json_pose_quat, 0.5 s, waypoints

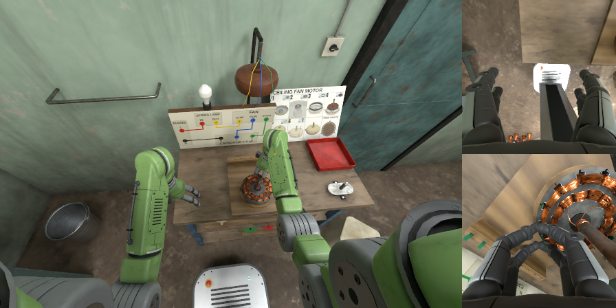R 528 -200 82, 6 5 -100, -77 64 -1, 0, tips 19 -5 147, 18 3 144, -18 5 147, -18 -6 147. L 379 161 188, 0 0 -100, 0 -100 0, 126, tips 18 74 147, 18 -74 147, -18 -74 147, -18 74 147. Base. Camera 102 -6 826, 60 -7 -80, -11 -99 0
{"right": {"position": [0.528, -0.200, 0.082], "rotation": [0.040, -0.425, 0.904, 0.010], "gripper": 0.000, "thumb": [0.019, -0.005, 0.147], "index": [0.018, 0.003, 0.144], "middle": [-0.018, 0.005, 0.147], "ring": [-0.018, -0.006, 0.147]}, "left": {"position": [0.379, 0.161, 0.188], "rotation": [0.000, 1.000, 0.000, 0.000], "gripper": 0.126, "thumb": [0.018, 0.074, 0.147], "index": [0.018, -0.074, 0.147], "middle": [-0.018, -0.074, 0.147], "ring": [-0.018, 0.074, 0.147]}, "base": [0.000, 0.000, 0.000]}

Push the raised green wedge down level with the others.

{"right": {"position": [0.535, -0.202, 0.096], "rotation": [0.034, -0.450, 0.892, 0.016], "thumb": [0.019, -0.007, 0.147], "index": [0.018, 0.005, 0.144], "middle": [-0.018, 0.008, 0.147], "ring": [-0.018, -0.009, 0.147]}, "left": {"position": [0.382, 0.159, 0.187], "rotation": [0.000, 1.000, 0.000, -0.001]}}
